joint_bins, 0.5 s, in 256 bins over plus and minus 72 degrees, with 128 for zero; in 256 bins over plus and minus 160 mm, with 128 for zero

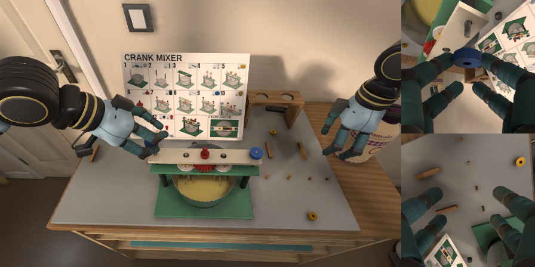R joints 95 77 -86 114 94 -98 -122, 418 -334 1050, 0 0 -100, -94 34 0, 53, tips 18 -35 131, 19 34 131, -19 34 131, -19 -34 131. L joints 82 71 -69 139 94 -62 -82, 392 99 1106, 31 -56 -77, 87 49 0, 24, tips 18 19 131, 19 -22 131, -19 -13 129, -19 13 129. Torso joints 732. Base. Head 0 50. Camera 130 0 1428, 64 0 -77, 0 -100 0

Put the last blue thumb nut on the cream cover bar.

128 128 128 128 128 128 128 122 128 128 128 128 128 128 128 128 128 128 128 128 124 131 126 130 124 135 127 21 128 128 128 128 128 128 128 128 128 128 128 128 128 128 128 128 128 128
